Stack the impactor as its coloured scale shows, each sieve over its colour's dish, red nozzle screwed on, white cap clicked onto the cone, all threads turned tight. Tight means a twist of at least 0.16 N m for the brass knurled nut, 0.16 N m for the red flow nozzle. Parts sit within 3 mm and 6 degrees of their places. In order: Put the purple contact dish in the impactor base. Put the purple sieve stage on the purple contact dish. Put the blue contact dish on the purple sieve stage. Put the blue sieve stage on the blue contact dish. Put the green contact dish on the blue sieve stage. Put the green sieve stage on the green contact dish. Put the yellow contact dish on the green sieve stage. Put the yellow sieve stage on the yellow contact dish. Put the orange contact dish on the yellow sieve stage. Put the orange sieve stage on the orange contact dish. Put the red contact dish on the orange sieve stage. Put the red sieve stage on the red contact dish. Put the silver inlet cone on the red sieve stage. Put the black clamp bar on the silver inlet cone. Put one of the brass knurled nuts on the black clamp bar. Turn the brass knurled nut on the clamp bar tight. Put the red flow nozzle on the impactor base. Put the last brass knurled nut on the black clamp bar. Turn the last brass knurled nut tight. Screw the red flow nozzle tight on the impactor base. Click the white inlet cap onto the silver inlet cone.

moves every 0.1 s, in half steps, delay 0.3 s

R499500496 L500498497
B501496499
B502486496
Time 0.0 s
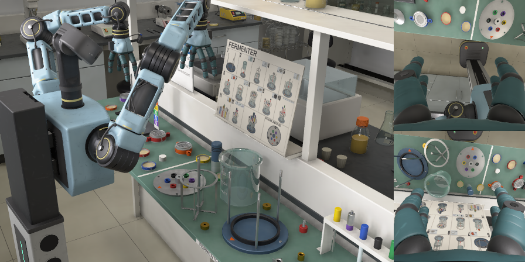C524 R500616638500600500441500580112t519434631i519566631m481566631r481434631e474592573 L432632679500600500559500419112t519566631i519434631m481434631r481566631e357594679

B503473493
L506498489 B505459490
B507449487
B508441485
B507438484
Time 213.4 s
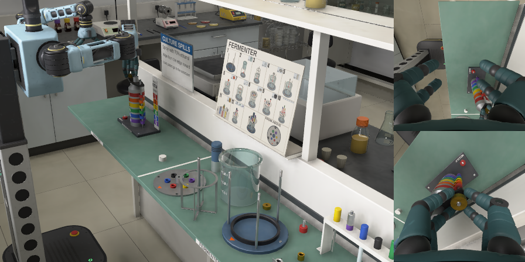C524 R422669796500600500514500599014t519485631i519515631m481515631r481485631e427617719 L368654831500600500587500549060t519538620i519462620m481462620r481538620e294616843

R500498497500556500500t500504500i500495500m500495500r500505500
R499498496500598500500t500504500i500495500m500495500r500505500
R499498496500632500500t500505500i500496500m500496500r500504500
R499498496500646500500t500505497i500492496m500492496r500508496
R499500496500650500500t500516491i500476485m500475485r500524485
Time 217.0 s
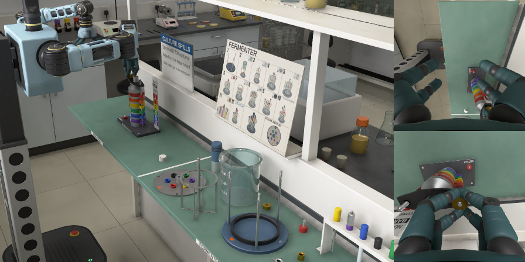C524 R423670796500600499457500590000t519496628i519505631m481509632r481502627e426617720 L368654831500600500587500549060t519538620i519462620m481462620r481538620e294615843

hold
R499498499500494500500t499522486i500464469m500459466r500529475
R497498500501490499500t499512493i500476483m500472480r500517488
R497498500503486500500t499496500i500499496m500494494r500495500
R497498500503478500500t499488503i500511501m500507499r500483504
R499498499500442500500t499489503i500512501m500508500r500483504
R499498496500400500500t500491502i500511502m500512502r500483504
R500498494500368500500t500497501m500506501
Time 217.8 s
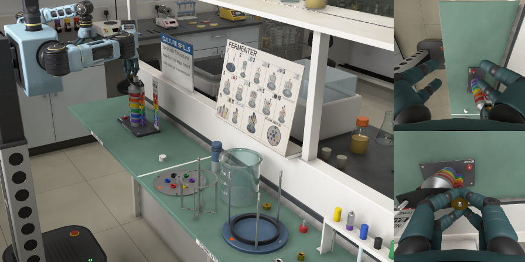C524 R422670796500600500454500589000t519494628i519505630m481509632r481500627e427617720 L368654831500600500587500549060t519538620i519462620m481462620r481538620e294615843

R500498494500354500500i500502500m500502500r500497500
R500500497500350500500t500501500i500499500m500499500r500501500
R500500497500348500500i500499500
R497500497500348500500r500502500
R497498497500350500500
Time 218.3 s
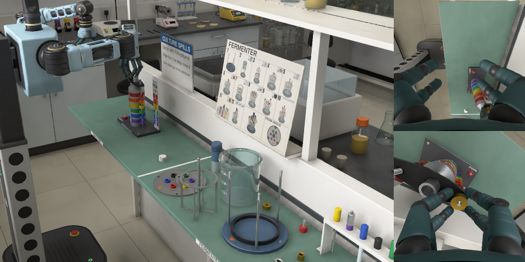C524 R422670796500600500409500541018t519483631i519517631m481517632r481482631e427617719 L367654831500600500587500549060t519538620i519462620m481462620r481538620e294615843

R499498496500350500500r500501500
R499498496500350500500t500501500i500499500m500499500r500501500
R500498497500348500500r500501500
R500500497500348500500
R500500497500348500500
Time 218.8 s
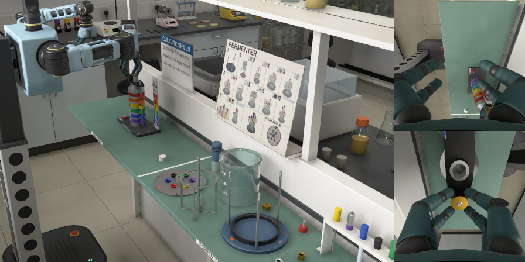C524 R422670796500600499421499439016t519484631i519516631m481516631r481484631e426617720 L368654831500600500587500549060t519538620i519462620m481462620r481538620e294615843

R499500496501350501500
R499498496501350501500
R499498496501350501500
R499498496500348500500
R500498497500348500500
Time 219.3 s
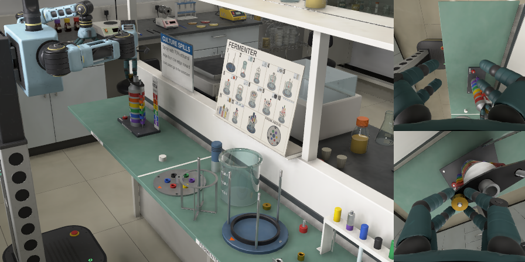C524 R422670796500600499517499401014t519485631i519515631m481515631r481485631e426617720 L368654831500600500587500549060t519538620i519462620m481462620r481538620e294615843

R499498499500348500500
R500498497501350501500
R499500496501350501500
R499500496501350501500
R499500496500348500500
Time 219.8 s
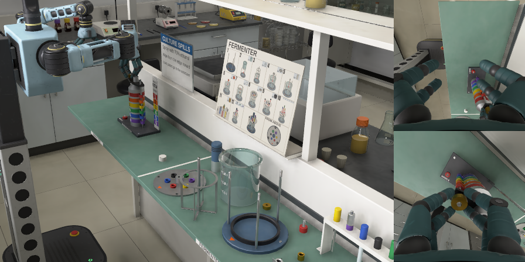C524 R422670796500600499595500468014t519485631i519515631m481515631r481485631e426617720 L368654831500600500587500549060t519538620i519462620m481462620r481538620e294615843

R500498497500348500500
R500498497500348500500
R500498497500358500500
R499498496500398500500
R499498496500444500500
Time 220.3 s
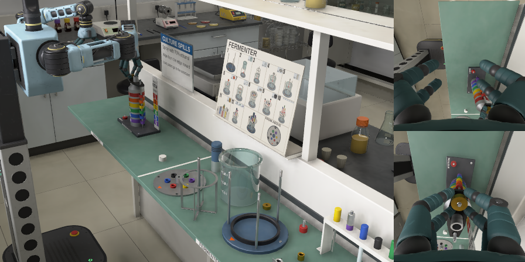C524 R422670796500600500573500569014t519485631i519515631m481515631r481485631e427617719 L368654831500600500587500549060t519538620i519462620m481462620r481538620e294615843

hold
hold
hold
hold
R500500497500504500500t500505500i500495500m500494500r500505500
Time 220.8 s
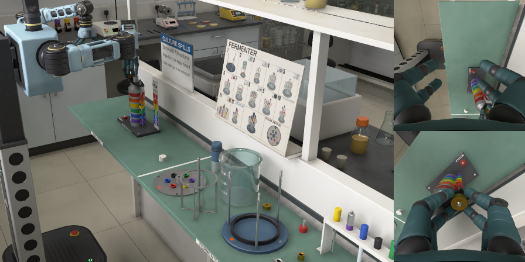C524 R422670796500600500515500599014t519485631i519515631m481515631r481485631e427617719 L368654831500600500587500549060t519538620i519462620m481462620r481538620e294615843

R500500497500508500500
R500500497500512500500t500505500i500495500m500494500
R497498497500520500500t500505500i500495500m500494500r500505500
R497498497500556500500t500505500i500495500m500494500r500505500
R499498496501598499500t500505500i500495500
R499500496501632499500t500502500i500498500m500498499
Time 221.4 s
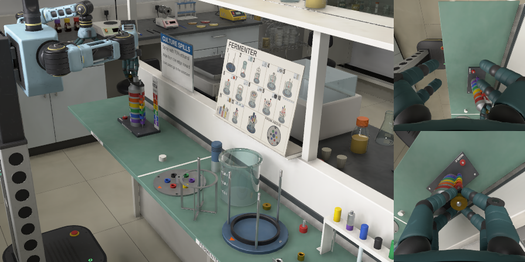C524 R423670796500600499519501598004t519490631i519510631m481510632r481489631e426617720 L368654831500600500587500549060t519538620i519462620m481462620r481538620e294615843

R499500496501646499500t500512494i500483491m500481490r500516492
R500500497500650500500t500522486i500468478m500467476r500531479
R500498497500650500500t500528479i500461466m500459464r500539467
R499496499500652500500t499527481i500462467m500462466
R497496497501652499500
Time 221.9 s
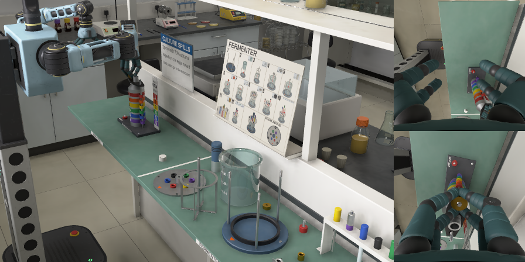C524 R422670796500600500581500558000t519494631i519506631m481506631r481494631e427617719 L368654831500600500587500549060t519538620i519462620m481462620r481538620e294615843

R497496497501652499500i500463468
R499496499501650499500r500535470
R499496499500650500500
R499496499500650500500m500461465
R500496497500652500500
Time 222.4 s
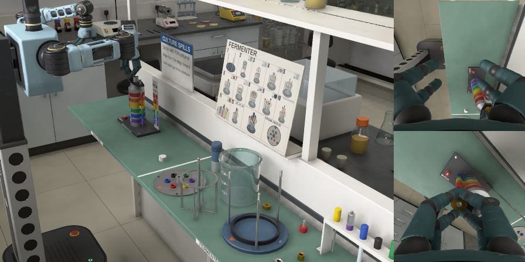C524 R422670796500600500590500456000t519497629i519503630m481504631r481498629e427617720 L368654831500600500587500549060t519538620i519462620m481462620r481538620e294615843

R500496497501652499500t499525482i500463467
R500496497501652499500
R500496497500652500500
R500496497500652500500m500460464
R500496497500652500500e497504503
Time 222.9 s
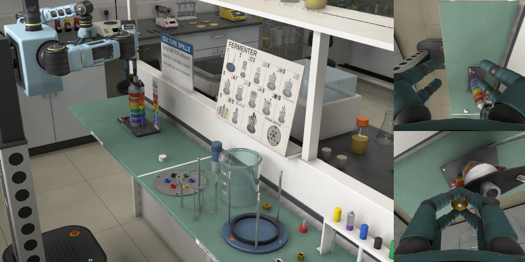C524 R422670796500600500504500400000t520497629i519504630m481505631r481498628e427617720 L368654831500600500587500549060t519538620i519462620m481462620r481538620e294615843

R499498496499650499500t499521487i500467475m500463472r500527480
R500498497500650500500t499520487i500468475m500463472r500526481
R500498497500652500500t499523485i500465471m500460467r500528477
R500498497500486500500t499527482i500462467m500455461r500529474
Rt498524483
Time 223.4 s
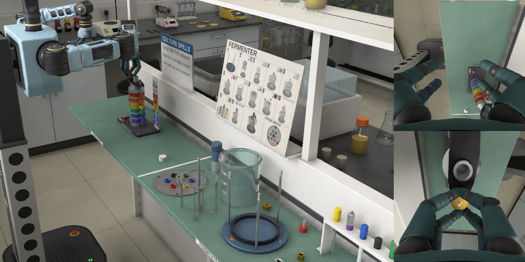C524 R422670796500600500414500449000t520497629i519504631m481507633r481501627e427617720 L367654831500600500587500549060t519538620i519462620m481462620r481538620e294616843

Ri500462466
R503500497t497522485
Rt498521485i500459464
Ri500459464
Lt500504503i500497503m500497503r500503503
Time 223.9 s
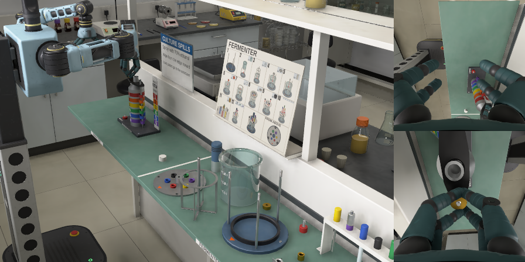C524 R422669796500600499411499455000t520501627i519506632m481509633r481502627e426617720 L368654831500600500587500549060t519538620i519462620m481462620r481538620e294616843

Lt500512508i500488508m500488508r500512508
Lt500518510i500483511m500483511r500517511
Lt500522507i500480509m500480509r500520509
Li500482504m500482504r500518504
Rm500456461 Lt500509501
Rt498520485i500459463r500528473
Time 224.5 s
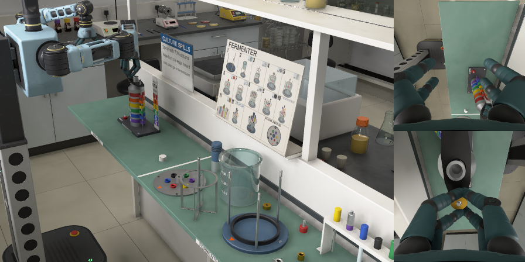C524 R422669796500600499411499453000t520501627i519508632m481509633r481502627e426617720 L367654831500600500587500549081t519550628i519452627m481452627r481548627e294616843

Rt498519485i500460464m500457462
Rt499518485i500461464m500458462r500526474 Lt500496500i500505500m500505500r500495500
R501500499500494500500t499511490i500469474m500467473r500518482 Lt500488500i500512500m500512500r500487500
R501500499500490500500t499494499i500491492m500489491r500498497
R501500499500488500500t499480504i500511501m500511500r500480504 Lt500490500i500511500m500511500r500488500
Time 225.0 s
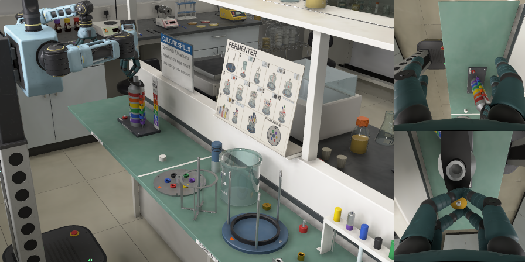C524 R422670796500600499412499453000t520501626i519508632m481508633r481502626e426617720 L367654831500600500587500549112t519566631i519434631m481434631r481566631e294616843

R501498499500486500500t500479505i500515502m500515502r500478506 Lt500490500i500511500m500511500r500488500
R503486494t499482505m500513502r500478506 Lt500489500i500511500m500511500r500488500
R503470486t499493502i500508501m500507501r500484505 Lt500490500i500511500m500511500r500488500
R504452456t499500501i500502500m500501500r500495502 Lt500490500i500511500m500511500r500488500
R508442421503500500500i500499500r500501501 Lt500489500i500511500m500511500r500488500
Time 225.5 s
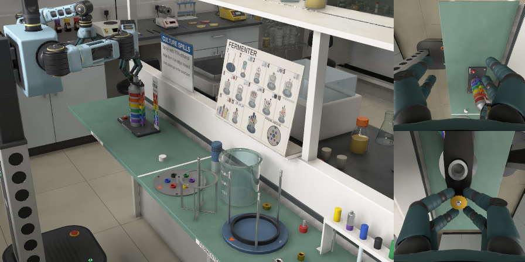C524 R422670796500600499415499448019t520482629i519517631m481517632r481487628e426617720 L367654831500600500587500549082t519549632i519451632m481451632r481548631e294616843

R514450381501502499500t500503500i500498500m500498499r500503500 Lt500489500i500511500m500511500r500488500
R520462353500504500500r500503500 Lt500488500i500511500m500511500r500488500
R522478336499504501500t500502500i500498499m500498499r500502500 Lt500487500i500512500m500512500r500488500
R522484330499504501500r500502500 Lt500487500i500513500m500513500r500487500
R521486329499506501500m500499500 Lt500493499i500512499m500512499r500494499
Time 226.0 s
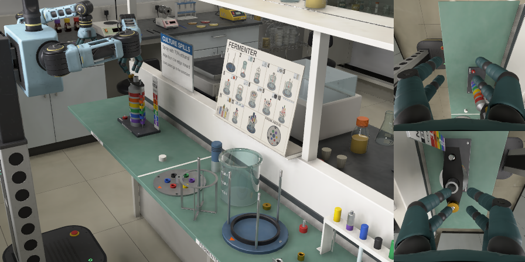C524 R424660783501600501415501447024t519480631i519520632m481520632r481480631e433613710 L367654831500600500587500549050t519532632i519466632m481466632r481531631e294616843

R521486329i500499500 Lt500494499i500507499m500507499r500494499
R522486327497506500500m500499500 Lt500497499i500503499m500503499r500497499
R521486329t500501501i500499500m500499500r500501501 Lt500495499i500506498m500506498r500493498
R521486337496504501500 Lt500499500i500502500m500502500r500499500
R518488351 Lt500497499i500506499m500506499r500495499
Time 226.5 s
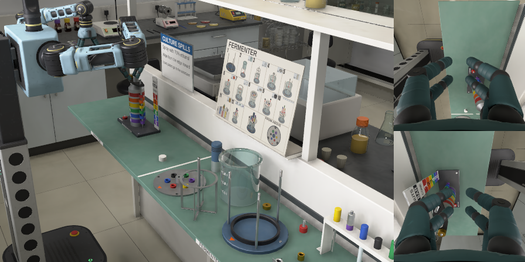C524 R429657750501600502413502450020t519482631i519518631m481518631r481482631e442613677 L368654831500600500587500549021t519518631i519481631m481481631r481518631e294616843

R514490381497502503500r500501500 Lt500500501i500500501m500500501r500500501
R510494414 Lt500501501i500499501m500499501r500502501
R504496450
R501498476497500500500
hold
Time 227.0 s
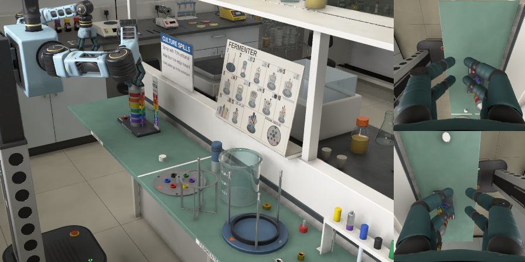C524 R434654720500600501412501453019t519483631i519518631m481518631r481483631e435615646 L368654831500600500587500549013t519515631i519485630m481485630r481514630e294616843

hold
hold
hold
hold
B500497500
R499500499 B500492500
